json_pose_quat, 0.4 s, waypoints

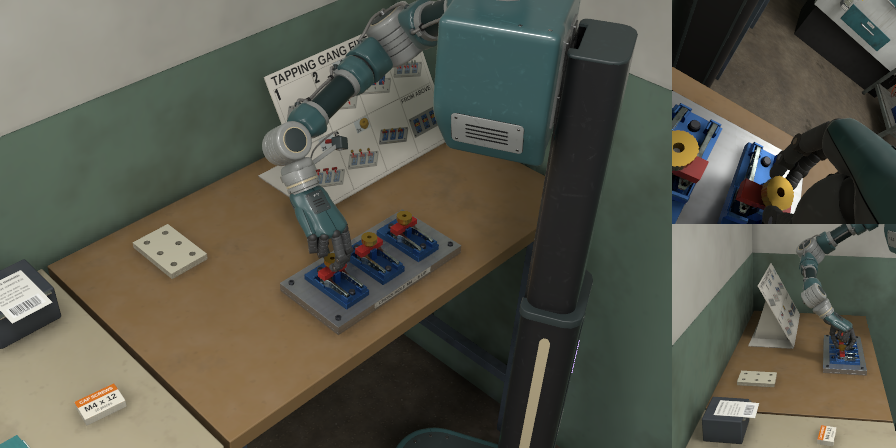R 306 21 84, -4 3 -100, -83 55 5, 22, tips 15 31 123, 24 67 125, 6 67 125, -10 42 57, -22 42 51. Base. Camera -167 1181 1159, 29 -73 -62, -93 -37 0
{"arm": {"position": [0.306, 0.021, 0.084], "rotation": [0.011, 0.472, -0.881, -0.021], "gripper": 0.022, "thumb": [0.015, 0.031, 0.123], "index": [0.024, 0.067, 0.125], "middle": [0.006, 0.067, 0.125], "ring": [-0.010, 0.042, 0.057], "little": [-0.022, 0.042, 0.051]}, "base": [0.000, 0.000, 0.000]}

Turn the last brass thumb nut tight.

{"arm": {"position": [0.305, 0.020, 0.087], "rotation": [-0.003, 0.053, -0.998, -0.025], "gripper": 0.007, "thumb": [0.017, 0.047, 0.118], "index": [0.023, 0.058, 0.123], "middle": [0.006, 0.056, 0.121], "ring": [-0.011, 0.043, 0.056], "little": [-0.022, 0.042, 0.050]}}
